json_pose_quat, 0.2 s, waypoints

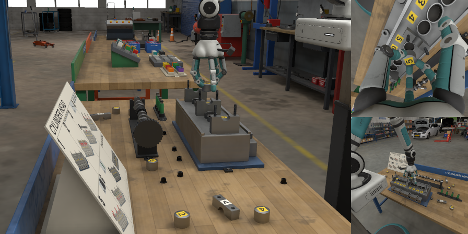R 477 -89 204, 0 0 -100, 95 -32 -1, 29, tips 0 -22 145, 89 -29 145, 13 18 145, -13 18 145, -89 -29 145. Base. Camera 816 1286 466, -16 -95 -26, -99 16 1
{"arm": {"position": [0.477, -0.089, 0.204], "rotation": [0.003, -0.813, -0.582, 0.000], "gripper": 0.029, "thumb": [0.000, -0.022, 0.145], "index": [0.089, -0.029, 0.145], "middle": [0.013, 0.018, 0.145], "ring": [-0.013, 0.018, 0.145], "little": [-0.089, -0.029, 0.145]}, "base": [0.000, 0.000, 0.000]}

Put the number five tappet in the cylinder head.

{"arm": {"position": [0.476, -0.094, 0.164], "rotation": [-0.001, -0.822, -0.570, -0.001], "gripper": 0.014, "thumb": [0.000, -0.005, 0.135], "middle": [0.003, 0.005, 0.137], "ring": [-0.004, 0.003, 0.136]}}
